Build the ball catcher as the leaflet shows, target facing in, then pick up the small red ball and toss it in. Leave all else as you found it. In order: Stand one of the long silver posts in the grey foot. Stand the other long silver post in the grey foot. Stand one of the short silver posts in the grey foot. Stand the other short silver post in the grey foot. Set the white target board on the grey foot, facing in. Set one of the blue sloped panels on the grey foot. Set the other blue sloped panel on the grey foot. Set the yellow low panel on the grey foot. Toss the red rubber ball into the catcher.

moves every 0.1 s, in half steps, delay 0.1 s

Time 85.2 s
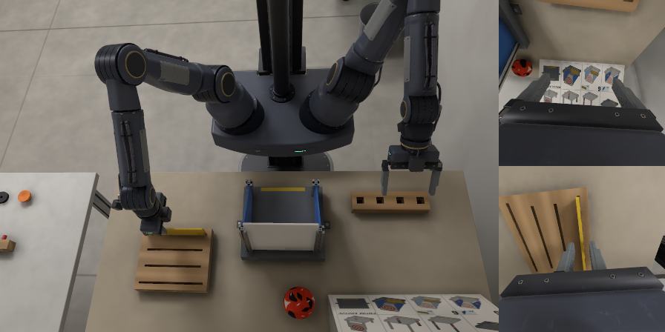C562 R408778351500600500505500600024e409668410 L578750358498582442600500496110e581656455

hold
hold
R501500502
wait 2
R501498502
hold
R501510502
R500530503500498500500
R500546503
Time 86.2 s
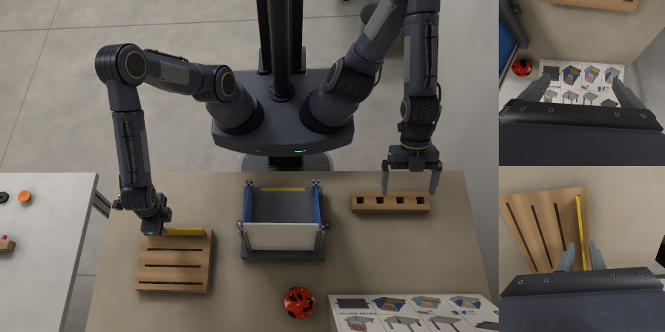C562 R409780351500600500505500600024e409669408 L578750358498582442600500496110e581656455

R498552501
R500548503498500501500
R500540503
R500526503
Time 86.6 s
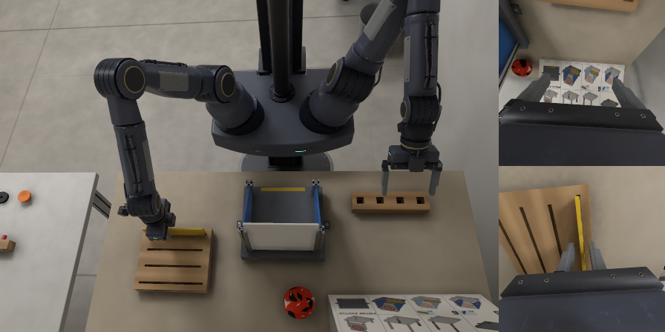C562 R408791351500600500504500600024e408674402 L578750358498582442600500496110e581656455

R500512503
hold
hold
R500496500500500500475
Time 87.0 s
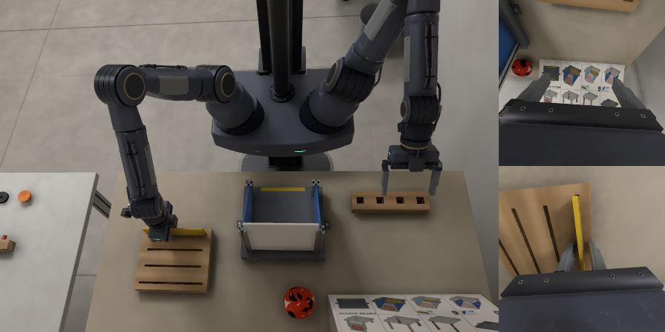C562 R408793351500600500504500600024e407674401 L578750358498582442600500496110e581656455

hold
hold
hold
hold
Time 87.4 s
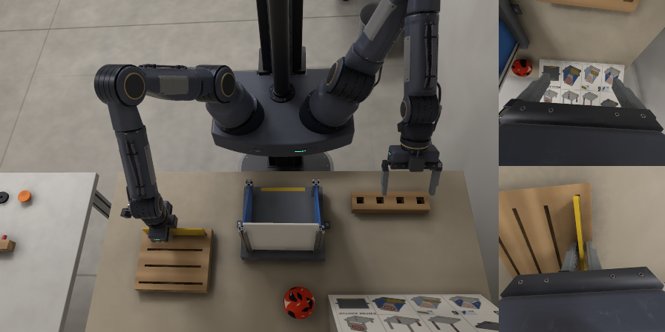C562 R408793351500600500504500600005e407674401 L578750358498582442600500496110e581656455

R500500503
hold
hold
R500470503
R500442503
